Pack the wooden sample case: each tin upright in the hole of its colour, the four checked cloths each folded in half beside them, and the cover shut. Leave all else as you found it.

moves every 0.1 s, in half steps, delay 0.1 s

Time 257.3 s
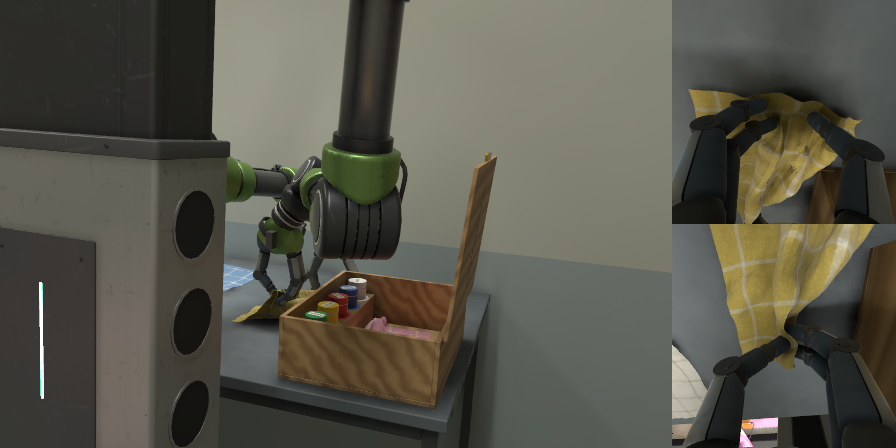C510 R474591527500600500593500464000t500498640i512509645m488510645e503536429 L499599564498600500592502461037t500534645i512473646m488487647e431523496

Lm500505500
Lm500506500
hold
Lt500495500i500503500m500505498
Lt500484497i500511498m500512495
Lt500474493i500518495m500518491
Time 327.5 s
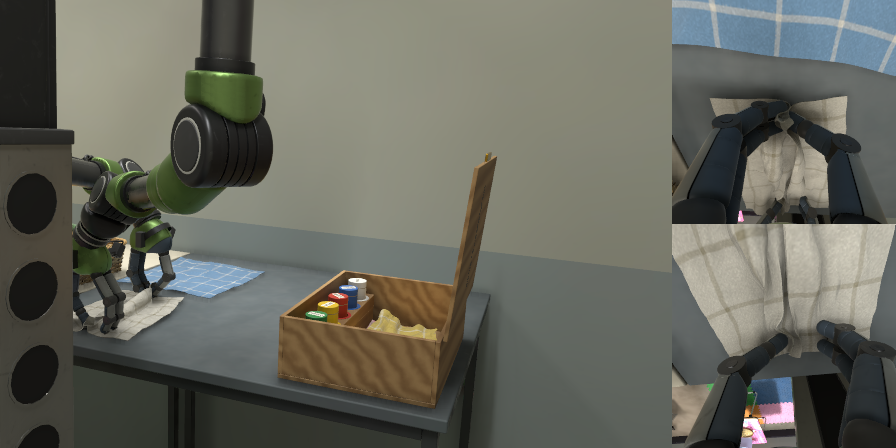C510 R392599508501600499594499466040t500493646i512549647m488551647e460516433 L406600554499600500594501466000t500507641i512494644m488495645e357516477

Rt500473506m500505500 L499504497
Rt500473505
Rt500473505
Rt500473504
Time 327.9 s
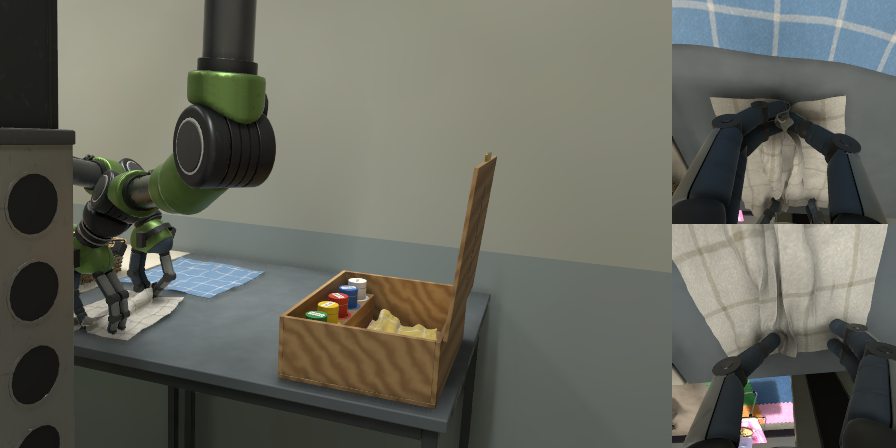C510 R393599507500600500594499466054t500486648i512557647m488557647e460516433 L406600554498600500594501466000t500507641i512494644m488495645e357516477

Rt500473504
Rt500473503
Rt500473503
Rt500505496
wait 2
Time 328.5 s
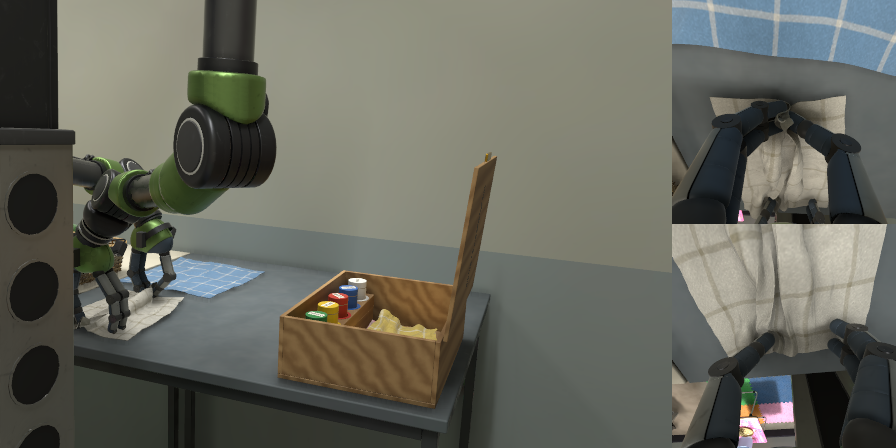C510 R392599508500600500594500466057t500483648i512557647m488557647e460516433 L406600554498600500594501466000t500507641i512494644m488495645e357516477

hold
hold
hold
hold
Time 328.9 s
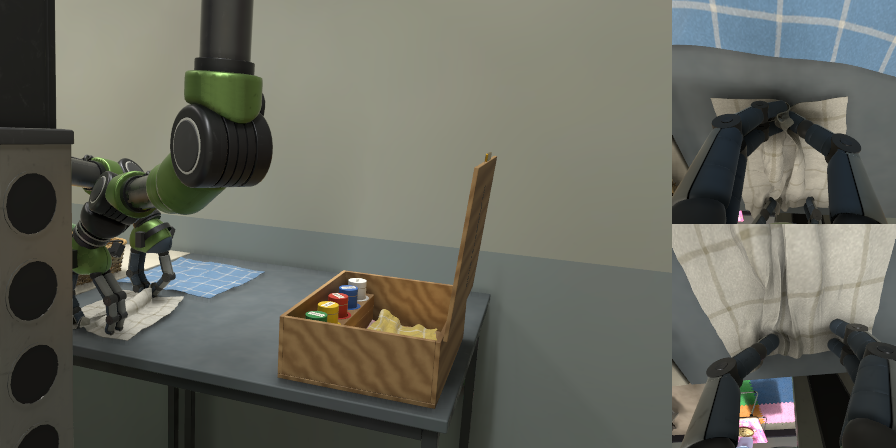C510 R392599508500600500594500466054t500486646i512557647m488557647e460516434 L406600554499600500594501466000t500507641i512495644m488495645e357516477

hold
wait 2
R502506492
R502502492
R502496492
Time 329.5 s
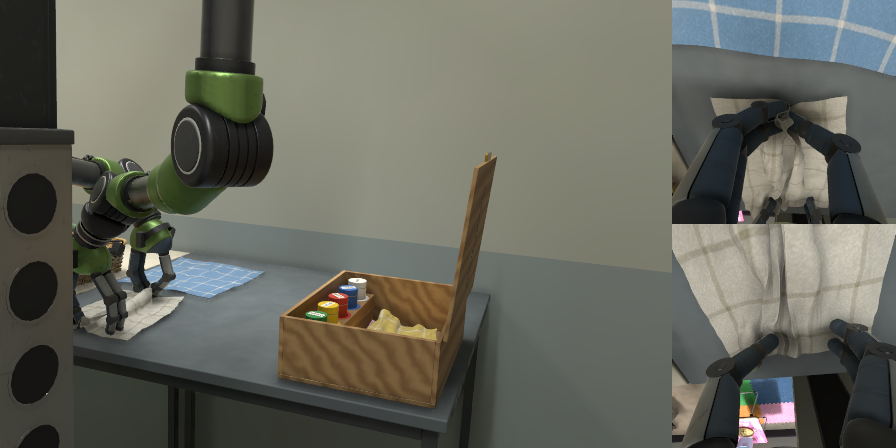C510 R392599508500600500594500466054t500486646i512557647m488557647e460516433 L406600554499600500594501466000t500507641i512495644m488495645e357516477

R501492494
R498488495
R497486496
R497488496
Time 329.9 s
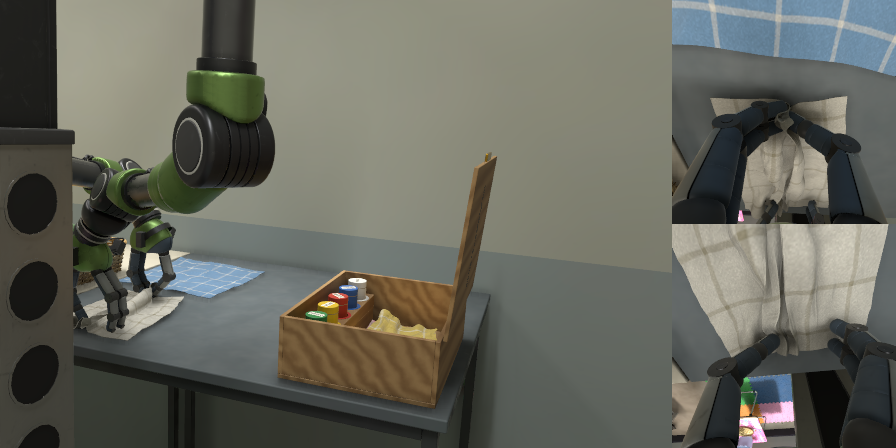C510 R392597508501600499594499466053t500487646i512557647m488557647e460516433 L406600554499600500594501466000t500507641i512495644m488495645e357516477

R497490496
hold
hold
R498502495501500498500
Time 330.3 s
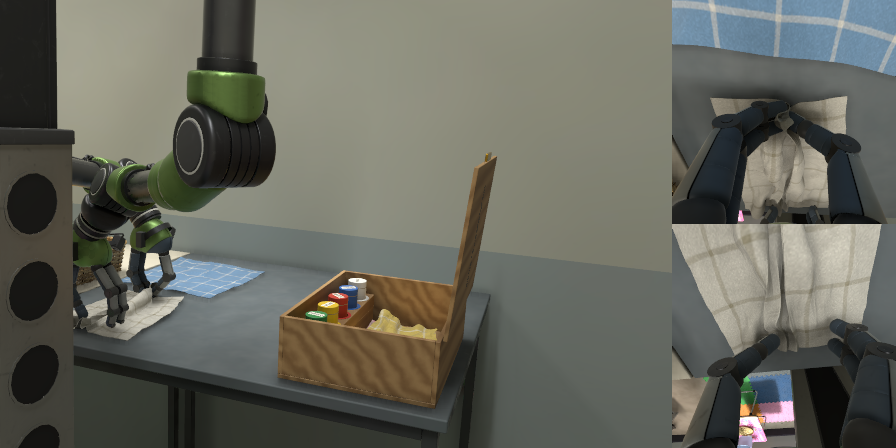C510 R392596508501600499594499466053t500487646i512557647m488557647e461516433 L406600554499600500594501466000t500507641i512495644m488495645e357516477

hold
hold
hold
Rt500502500i500486501m500486501
hold
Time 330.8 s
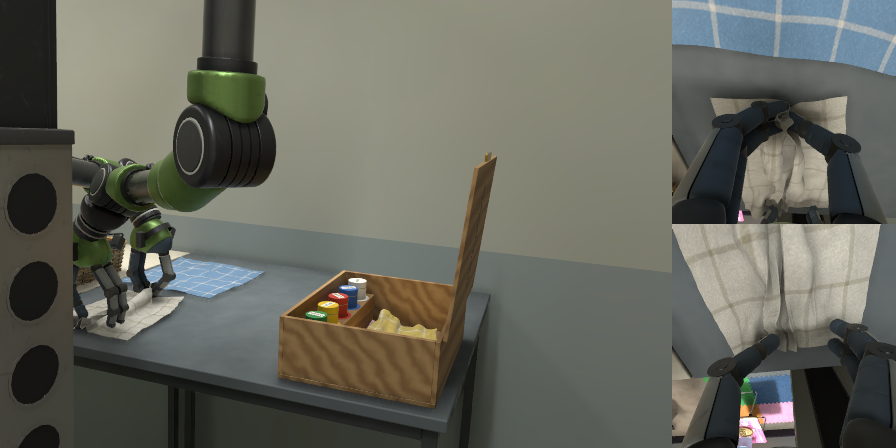C510 R392596508501600500594499466053t500487646i512557647m488557647e461516433 L406600554499600500594501466000t500507641i512495644m488495645e357516477

Ri500488500m500487500
Ri500493499
hold
hold
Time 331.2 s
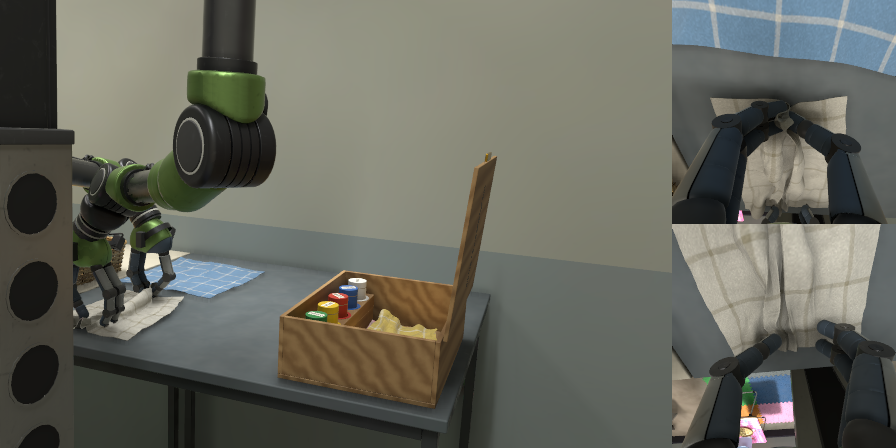C510 R392596508501600500594499466036t500489646i512542647m488542647e461516433 L406600554499600500594501466000t500507641i512495644m488495645e357516477

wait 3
R497504496
R497506496
R495508497
R495510497
R496510495
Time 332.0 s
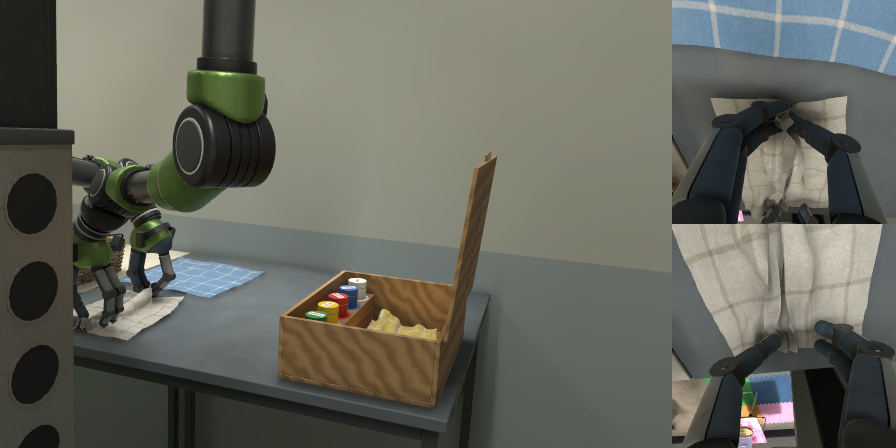C510 R392597508501600500594499466036t500489646i512541647m488542647e460516433 L406600554499600500594501466000t500507641i512495644m488495645e357516477

R496510495
hold
hold
hold
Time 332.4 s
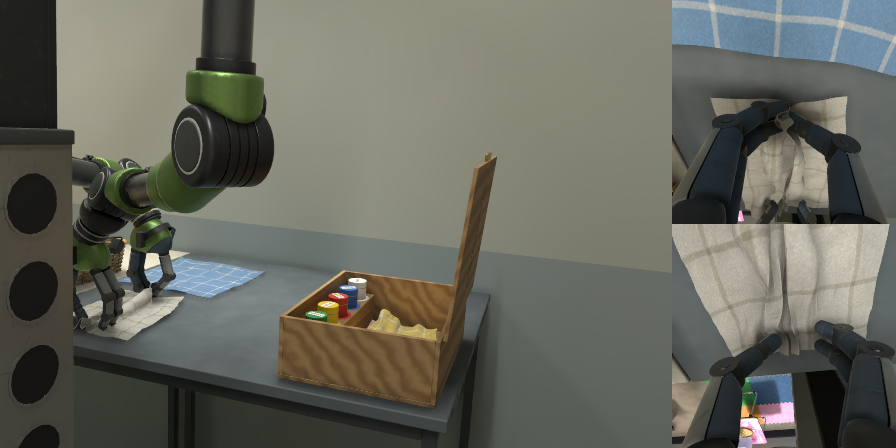C510 R392598508501600500594499466036t500489646i512541647m488542647e460516433 L406600554499600500594501466000t500507641i512495644m488495645e357516477

R497506496
R498510495
R498514495
R498514495
R497510496
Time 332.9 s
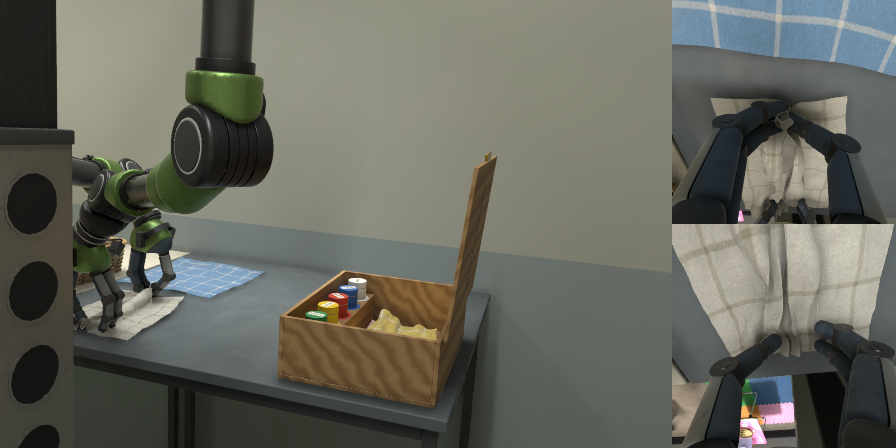C510 R392599508501600500594499466036t500489645i512541647m488542647e460516434 L406600554499600500594501466000t500507641i512495644m488495645e357516477

hold
hold
hold
Ri500487500m500485500
Ri500491502m500490502
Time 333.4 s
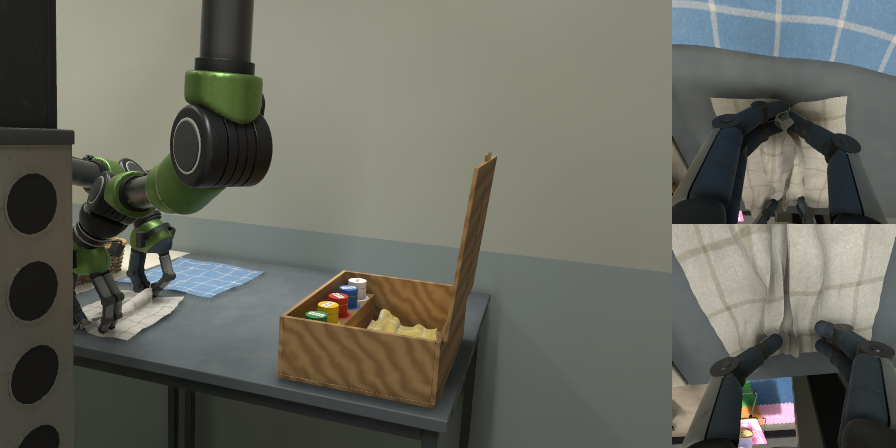C510 R391599508501600500594499466034t500490645i512539647m488542647e459516434 L406600554499600500594501466000t500507641i512495644m488495645e357516477

Ri500491502m500490502
Ri500491501m500489501
Ri500489501m500488501
Ri500488500m500487500
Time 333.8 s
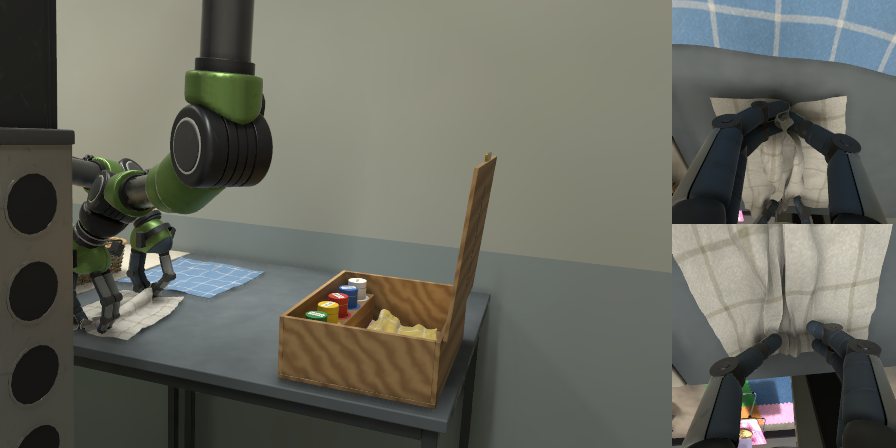C510 R392599508502600499594498466029t500489645i512532649m488538649e459516434 L406600554499600500594501466000t500507641i512495644m488495645e357516477

Ri500487500m500487500
R495510497501500503500i500486499m500486499
Ri500486499m500486499
Ri500485498m500486499
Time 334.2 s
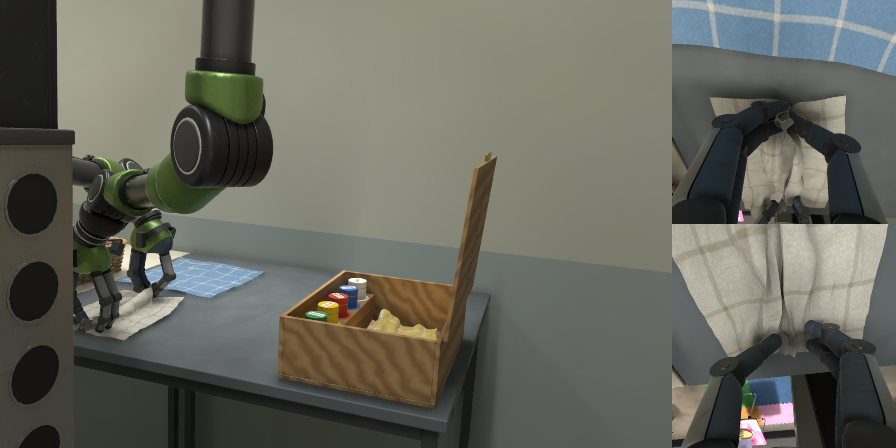C510 R392599508502600499594498466023t500489645i512531650m488528649e459516434 L406600554499600500594501466000t500507641i512495644m488495645e357516477

Rm500487499
Rm500487498
Ri500485498m500486498
Ri500485498
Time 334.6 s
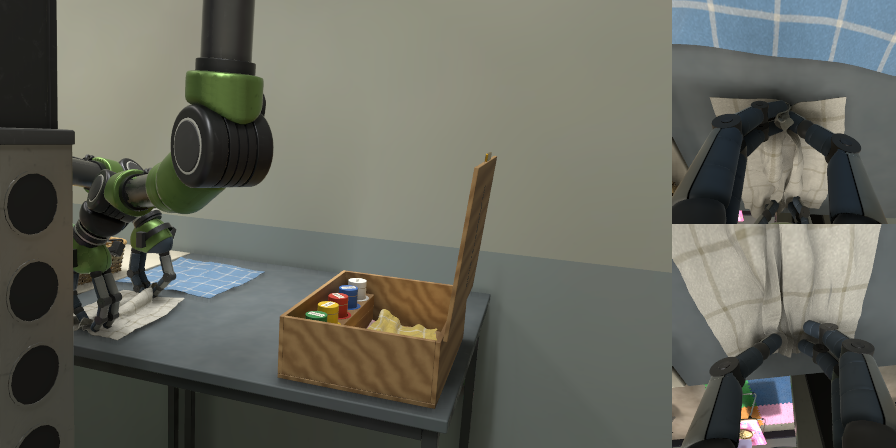C510 R392599508502600499594497466019t500489645i512529650m488521649e459516434 L406600554499600500594501466000t500507641i512495644m488495645e357516477

Rm500487497
Ri500486498
Ri500489498
hold
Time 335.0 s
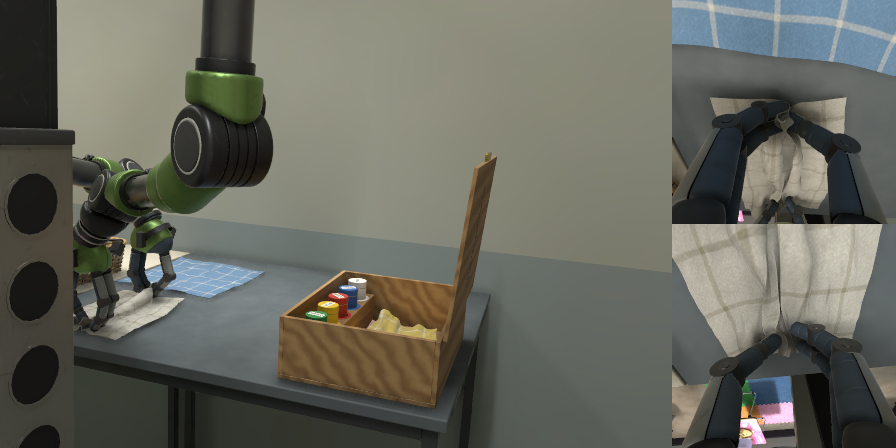C510 R392599508502600499594498466011t500489645i512513648m488521649e459516434 L406600554499600500594501466000t500507641i512495644m488495645e357516477

hold
Ri500497499
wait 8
Ri500508499m500507498
hold
Ri500509499m500508498
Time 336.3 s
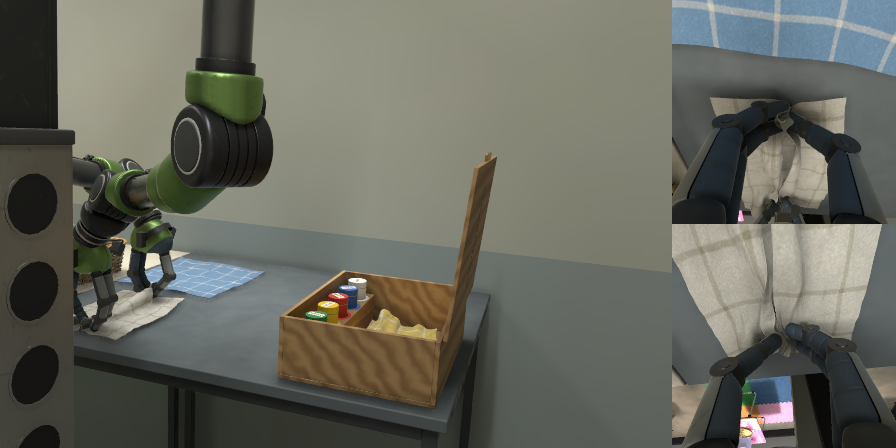C510 R392599508502600499594498466012t500489645i512513647m488523648e459516434 L406600554499600500594501466000t500507641i512495644m488495645e357516477

Ri500511500m500512499
Ri500512501m500513500
Ri500513501
Ri500513501
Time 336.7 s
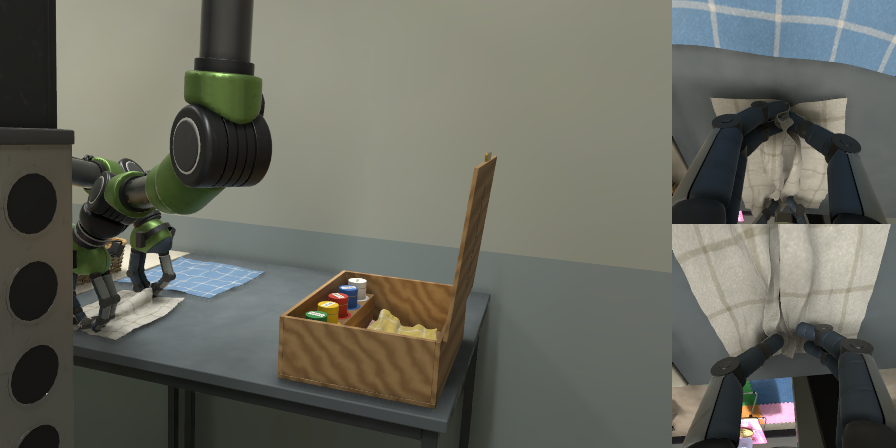C510 R391599508501600500594499466021t500491645i512525646m488533646e459516434 L406600554499600500594501466000t500507641i512495644m488495645e357516477

Ri500512500
hold
hold
hold
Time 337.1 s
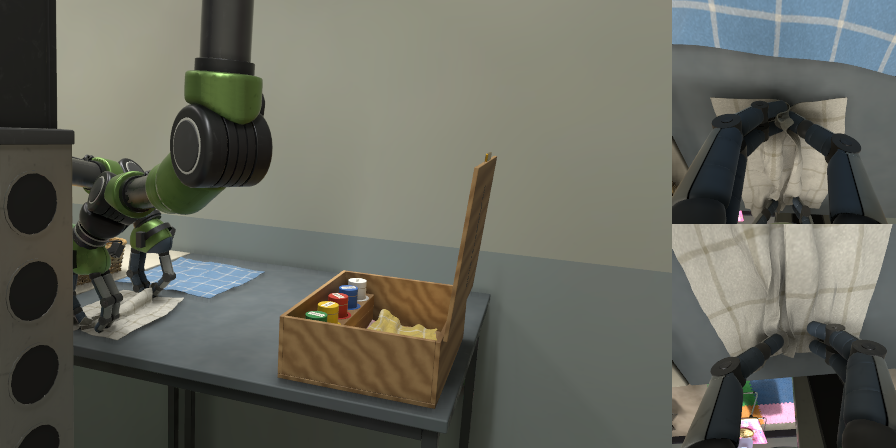C510 R391599508501600500594499466027t500491645i512535646m488536646e459516434 L406600554499600500594501466000t500507641i512495644m488495645e357516477

hold
hold
R499500493
R499492493
R498486495
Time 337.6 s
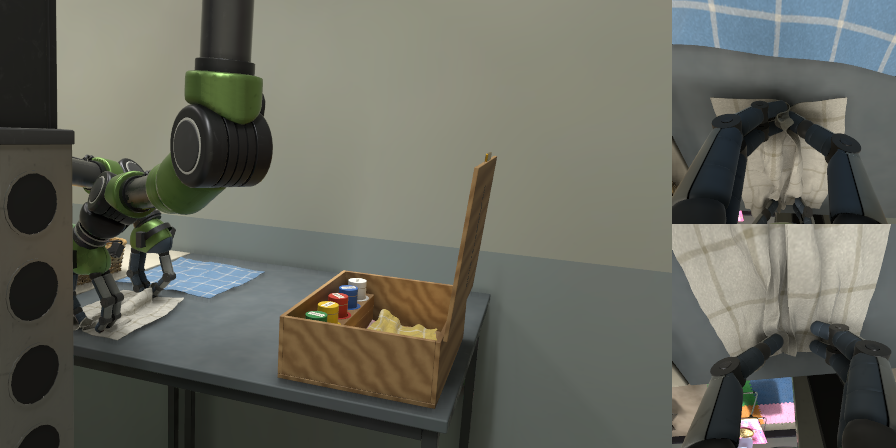C510 R392599508501600500594499466030t500490645i512537646m488537646e460516434 L406600554499600500594501466000t500507641i512495644m488495645e357516477

R497482496
R497482496
R497482496
R492486498
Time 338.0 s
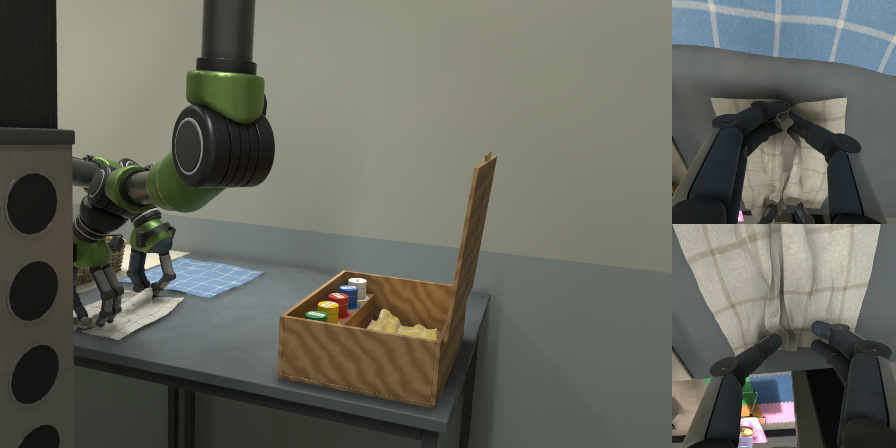C510 R392596508501600500594499466031t500489645i512538646m488538647e460516433 L406600554499600500594501466000t500507641i512495644m488495645e357516477

R488490500
R483494502
R483496502
hold
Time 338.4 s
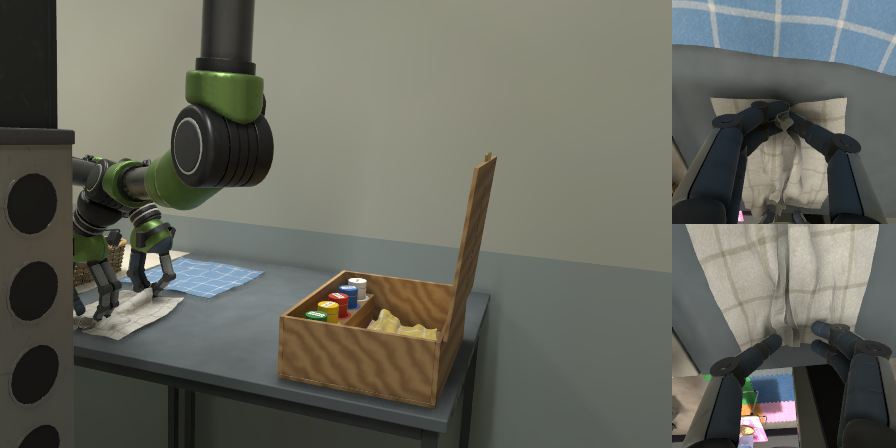C510 R390594509501600500594499466031t500489645i512538646m488538647e459516434 L406600554499600500594501466000t500507641i512495644m488495645e357516477

R492500498
hold
R497502496
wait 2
Rt500487500
